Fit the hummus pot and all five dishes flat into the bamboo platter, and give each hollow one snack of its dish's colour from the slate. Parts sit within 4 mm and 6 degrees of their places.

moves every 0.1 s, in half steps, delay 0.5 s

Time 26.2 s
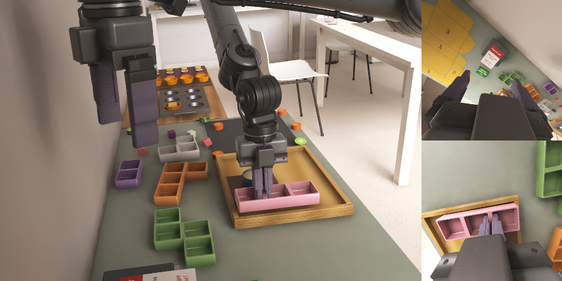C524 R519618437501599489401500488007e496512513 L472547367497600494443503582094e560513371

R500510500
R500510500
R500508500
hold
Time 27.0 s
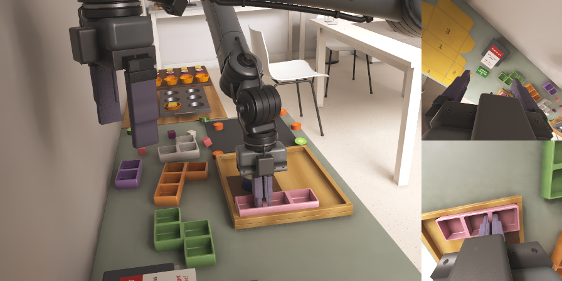C524 R519623437501599490401500488007e497512511 L472547367497600494443503582094e560513371

hold
R498500501
hold
hold
hold
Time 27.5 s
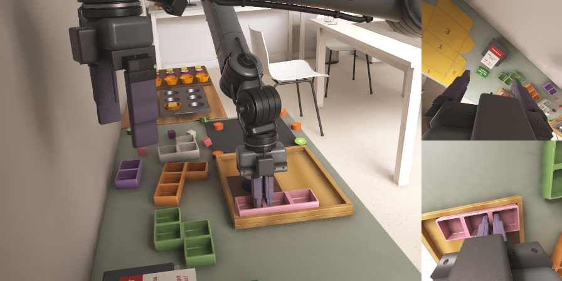C524 R519623437501599490401500488018e497512511 L472547367497600494443503582094e560513371

R500488500
R499476503
R497458503
R490444502502500499504
R473442494
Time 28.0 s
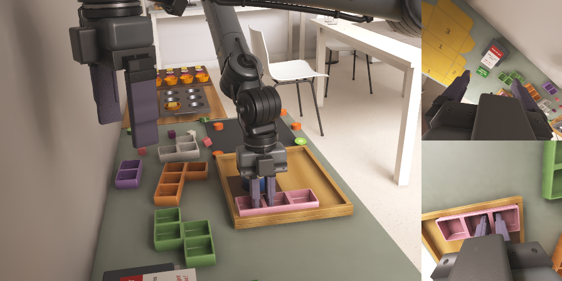C524 R519623437501599490401500488019e497512511 L472547367497600494443503582094e560513371

R453450484503500501500
R432466471504500500500
R419486462507500501500
R413496458507500501500e487506451
